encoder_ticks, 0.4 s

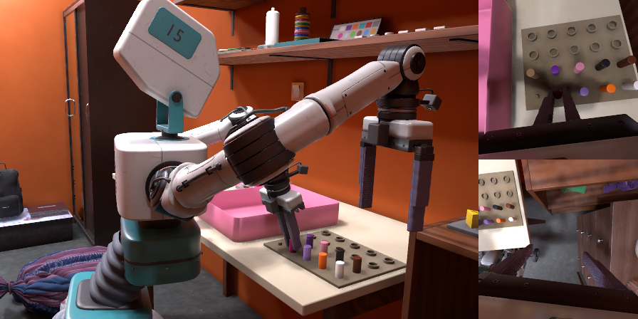R joints 155 64 -129 82 -68 115 -167, 389 -470 246, 0 0 -100, 0 -100 0, 128. L joints 112 -3 -101 100 91 -83 117, 401 -64 34, 33 9 -94, 26 -97 0, 20. Torso joints 215. Base. Camera -87 -1075 463, 30 94 -17, 95 -30 2
3817,2775,577,2975,1276,3358,149,128,3320,2011,894,3183,3088,1102,3375,20,215,0,0,2048

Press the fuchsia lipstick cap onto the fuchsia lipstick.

3817,2775,577,2976,1276,3358,150,128,3326,2014,903,3181,3096,1095,3370,0,215,0,0,2048
